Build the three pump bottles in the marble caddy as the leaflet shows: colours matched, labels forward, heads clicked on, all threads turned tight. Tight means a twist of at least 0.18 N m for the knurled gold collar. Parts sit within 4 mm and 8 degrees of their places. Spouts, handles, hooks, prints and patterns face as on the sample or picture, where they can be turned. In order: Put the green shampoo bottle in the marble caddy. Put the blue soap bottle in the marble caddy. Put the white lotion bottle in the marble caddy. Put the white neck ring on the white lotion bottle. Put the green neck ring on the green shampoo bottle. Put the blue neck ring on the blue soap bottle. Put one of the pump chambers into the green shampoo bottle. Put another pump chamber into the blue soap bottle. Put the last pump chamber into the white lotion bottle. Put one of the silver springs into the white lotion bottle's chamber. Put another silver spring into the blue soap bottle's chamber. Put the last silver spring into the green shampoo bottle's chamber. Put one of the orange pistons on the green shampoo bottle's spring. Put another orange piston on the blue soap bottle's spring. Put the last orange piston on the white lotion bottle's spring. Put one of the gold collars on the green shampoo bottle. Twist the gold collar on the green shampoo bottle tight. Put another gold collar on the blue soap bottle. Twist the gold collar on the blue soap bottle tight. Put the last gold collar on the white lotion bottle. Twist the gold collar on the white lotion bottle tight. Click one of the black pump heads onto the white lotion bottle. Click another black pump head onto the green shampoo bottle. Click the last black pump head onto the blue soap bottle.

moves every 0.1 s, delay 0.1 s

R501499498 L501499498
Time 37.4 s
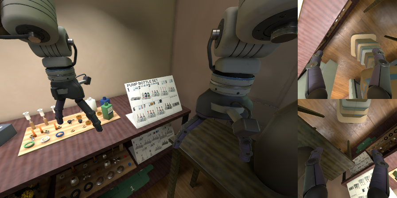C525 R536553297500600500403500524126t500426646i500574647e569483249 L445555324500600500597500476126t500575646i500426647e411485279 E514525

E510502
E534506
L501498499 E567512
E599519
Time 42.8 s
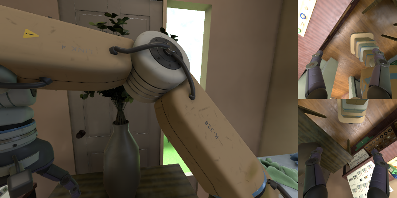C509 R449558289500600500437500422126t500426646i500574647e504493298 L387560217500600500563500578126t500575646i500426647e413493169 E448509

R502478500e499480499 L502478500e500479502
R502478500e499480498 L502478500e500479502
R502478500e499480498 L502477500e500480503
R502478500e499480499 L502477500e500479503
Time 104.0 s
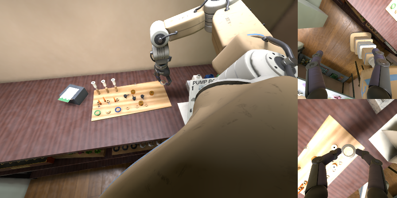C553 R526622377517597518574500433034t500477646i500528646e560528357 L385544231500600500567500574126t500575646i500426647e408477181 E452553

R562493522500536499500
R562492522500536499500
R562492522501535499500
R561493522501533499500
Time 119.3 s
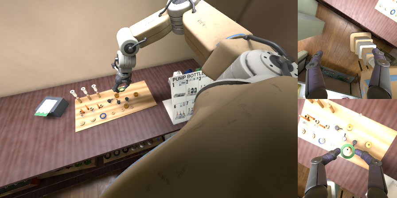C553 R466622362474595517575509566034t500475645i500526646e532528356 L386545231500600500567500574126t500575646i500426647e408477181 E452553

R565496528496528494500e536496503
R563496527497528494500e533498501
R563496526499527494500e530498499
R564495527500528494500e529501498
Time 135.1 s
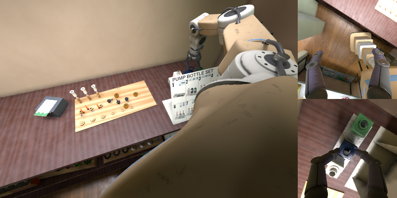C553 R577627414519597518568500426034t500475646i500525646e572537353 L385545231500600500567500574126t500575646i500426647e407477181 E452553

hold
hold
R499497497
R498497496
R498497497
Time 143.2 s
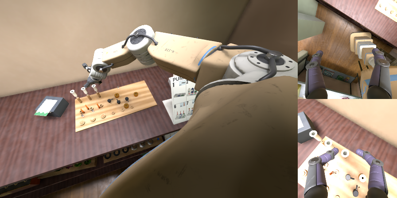C553 R415627378448574542563500578045t500469646i500531647e499546339 L386545231500600500567500574126t500575646i500426647e408477181 E452553

R500507495
R500511495t500505500i500495500
R501513496t500505500i500495500
R501511498t500505500i500495500
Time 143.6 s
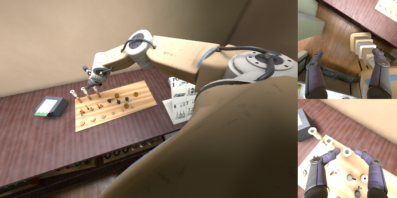C553 R414631377448575542562500578035t500474646i500526646e498549338 L386545231500600500567500574126t500575646i500426647e408477181 E452553

R502508498t500502500i500497500
R502502499t500505499i500492498
Rt500502499i500497499
Rt500506498i500491497
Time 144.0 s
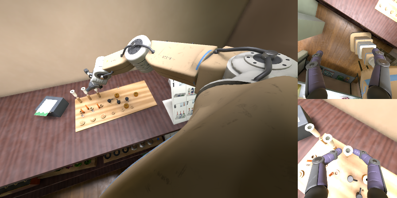C553 R414634377448574542562500578024t500479645i500520646e497552336 L386545231500600500567500574126t500575646i500426647e408477181 E452553

Rt500499501i500502501
hold
Rt500502501i500499502
hold
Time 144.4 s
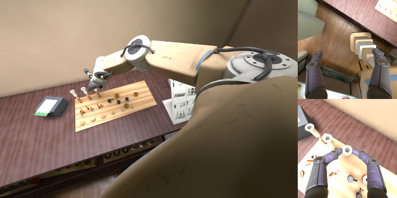C553 R414634377448574542562500578023t500479646i500519646e497552336 L386545231500600500567500574126t500575646i500426647e408477181 E452553

Rt500505500
Rt500504500i500495500
Rt500504500i500498500
Rt500502499i500495498
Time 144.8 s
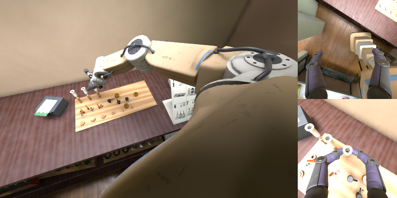C553 R414634377448574542563500578015t500484646i500516647e497552336 L386545231500600500567500574126t500575646i500426647e408477181 E452553

Rt500505498i500490496
Rt500508496i500485493
Rt500509496
Rt500510496i500485494
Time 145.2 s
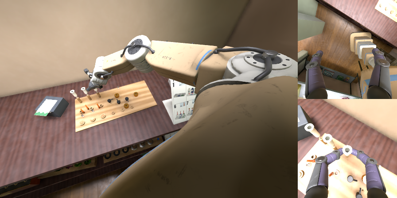C553 R414634377448574542563500578012t500485646i500514646e497552336 L386545231500600500567500574126t500575646i500426647e408477181 E452553

Ri500486495
hold
Rt500510496i500485494
R502494499
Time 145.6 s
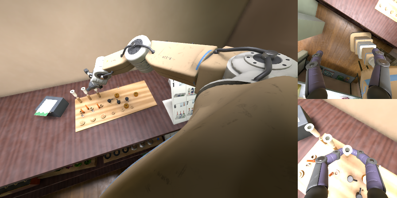C553 R414634377448574542563500578012t500485645i500514646e497552336 L386545231500600500567500574126t500575646i500426647e408477181 E452553

R502486499
R502476499
R502468499
R502464500
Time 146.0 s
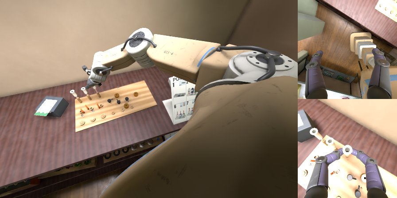C553 R414627376448574542562500578012t500485645i500514646e499548338 L386545231500600500567500574126t500575646i500426647e408477181 E452553

R502463499
R506461503
R513458509500501500500
R526460518500504500500
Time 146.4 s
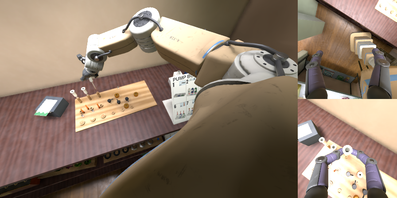C553 R415611378448574542563500578012t500485645i500514646e502537343 L386545231500600500567500574126t500575646i500426647e408477181 E452553

R539465528500508500500
R549473534499513500500
R553482534499517500500
R554488533500520499500
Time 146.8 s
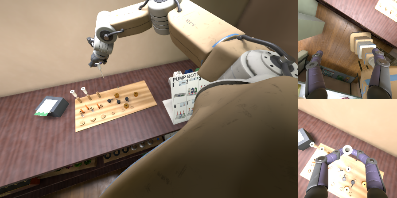C553 R432598390454574549573501568012t500485645i500514646e515526350 L386545231500600500567500574126t500575646i500426647e408477181 E452553

R557491533500522499500
R557493531500522500500
R559495529500522500500
R559496526500522499500e517497504
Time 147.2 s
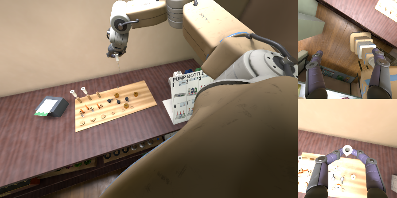C553 R457595404471574561591501542012t500485645i500514646e527523354 L386545231500600500567500574126t500575646i500426647e408477181 E452553

R561496525500523499500e516496503
R560496522500522499500
R561496520500522499500
R562495518501522499500
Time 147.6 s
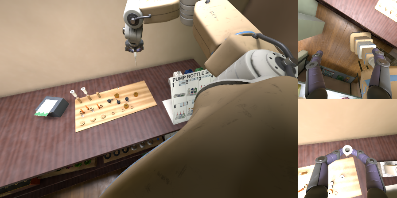C553 R484594415493575566599500510012t500485645i500514646e537523356 L386545231500600500567500574126t500575646i500426647e407477181 E452553

R563495517501522499500
R564496514500523500500
R565496511500523500500
R564495509500522499500
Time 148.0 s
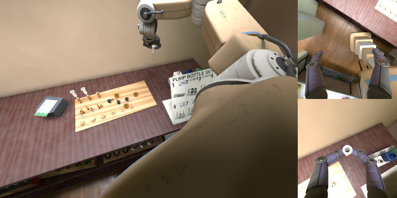C553 R512593422515575565597501477012t500485645i500514646e547523357 L386545231500600500567500574126t500575646i500426647e407477180 E452553

R565495507500522499500
R565495504500522499500
R564495502501522499500e513499498
R564495500501522499500e511494497
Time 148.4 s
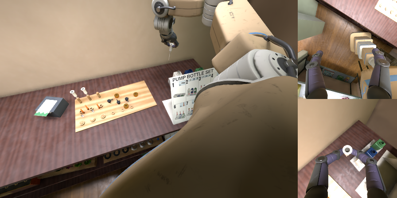C553 R541591425535575556585500447012t500485645i500514646e555524357 L386545231500600500567500574126t500575646i500426647e407477180 E452553

R564495497500522500500e510493497
R563495495500521500500e510497498
R565496494500521499500e509500498
R563500492500518499500
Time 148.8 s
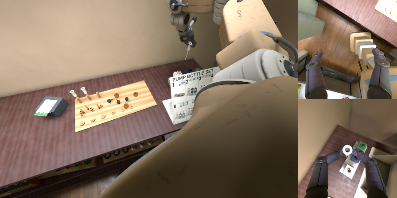C553 R569590424551575542563500423012t500485645i500514646e562522355 L385545231500600500567500574126t500575646i500426647e407477181 E452553

R561505490501514499500
R551511490501509499500
R538517491500505499500e519516494
R523517493500502500500e512515498
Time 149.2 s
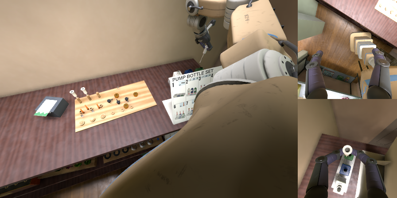C553 R593594420559574532548500412012t500485645i500514646e571525353 L385545231500600500567500574126t500575646i500426647e407477181 E452553

R510514496e505510499
R502508498e499506502
R500503498
hold
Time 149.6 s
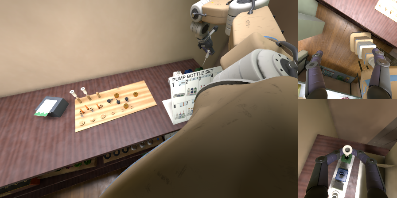C553 R597600419559574531547500412012t500485645i500514646e575530352 L385545231500600500567500574126t500575646i500426647e407477181 E452553

hold
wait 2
R499497498
R498497497
R498497497
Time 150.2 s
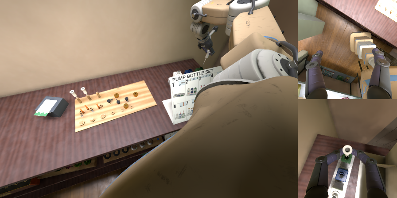C553 R597600419559574531547500412012t500485645i500514646e575530352 L385545231500600500567500574126t500575646i500426647e407477181 E452553

R499498497
hold
hold
hold
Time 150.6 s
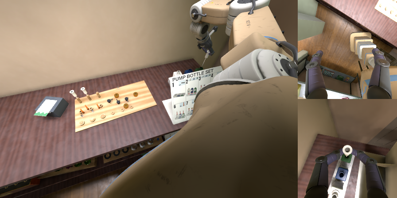C553 R597600419559574531547500412012t500485645i500514646e575530352 L385545231500600500567500574126t500575646i500426647e407477181 E452553

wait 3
R500506497500500499500
R500515496
R500522496500500499500
R500525497
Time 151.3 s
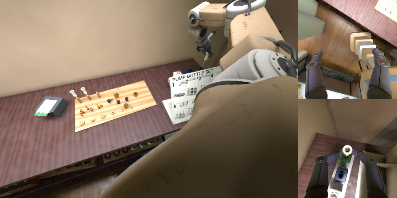C553 R597605419560574531547499412012t500485645i500514646e574531352 L385545231500600500567500574126t500575646i500426647e407477181 E452553

R500525498
R500526498e491516503 Le500500502
R500525498e492517502
R500525498e490516502
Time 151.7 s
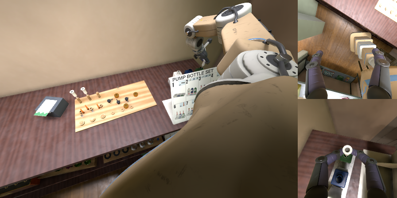C553 R597617418560573531547499412012t500485645i500514646e571536354 L385545231500600500567500574126t500575646i500426647e407477181 E452553

R499521498
R499517498
R500511498
R500505499
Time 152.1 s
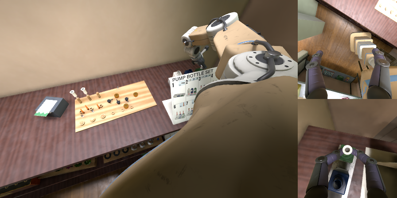C553 R597627418560573531547499412012t500485645i500514646e567543354 L385545231500600500567500574126t500575646i500426647e407477180 E452553

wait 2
R500498498
hold
Rt500508497i500489496
Rt500503499i500496499
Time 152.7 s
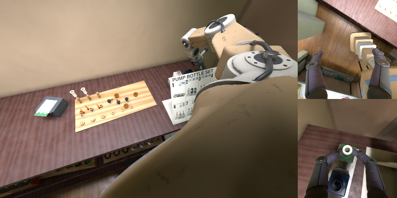C553 R597628419560574531547499412012t500485645i500514646e566544355 L385545231500600500567500574126t500575646i500426647e407477181 E452553

Rt500499500i500501500
Rt500497500i500503500
Rt500495500i500505500
Rt500493500i500507500
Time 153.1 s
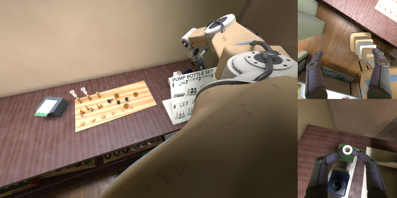C553 R597628419560574531547499412017t500483646i500517646e566544355 L385545231500600500567500574126t500575646i500426647e407477181 E452553

hold
Ri500503500
hold
hold
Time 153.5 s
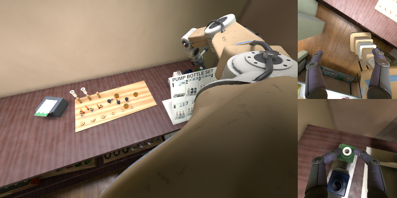C553 R597628419560574531547499412029t500477646i500522647e566544355 L385545231500600500567500574126t500575646i500426647e407477181 E452553

hold
hold
hold
R500493498t500492500i500508500
R500489498
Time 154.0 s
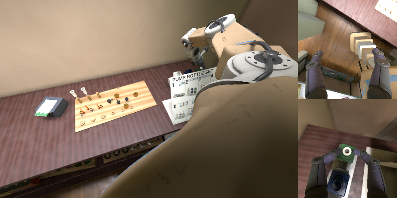C553 R597628419560574531547499412029t500476646i500522647e566544355 L385545231500600500567500574126t500575646i500426647e407477181 E452553

R501488498
R500488498
hold
R500496498
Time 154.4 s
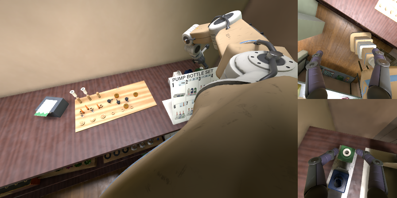C553 R597624418560574531547499412044t500469646i500530647e568541354 L385545231500600500567500574126t500575646i500426647e407477181 E452553

hold
hold
B502504500
B507514500
B514527499
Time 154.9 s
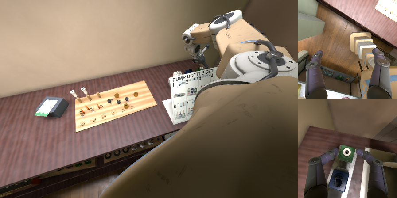C553 R596624418560574531547499412045t500469646i500530647e568541354 L385545231500600500567500574126t500575646i500426647e407477180 E452553

B521539499
B524546500
B524545500
B520539500
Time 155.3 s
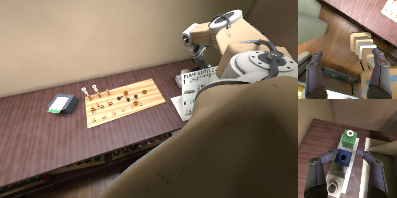C553 R596623418560574531547499412045t500469646i500530647e571541355 L384546231501600500567500574126t500575646i500426647e409478181 E452553

B514527500
B507512500
hold
R504501501500500500500
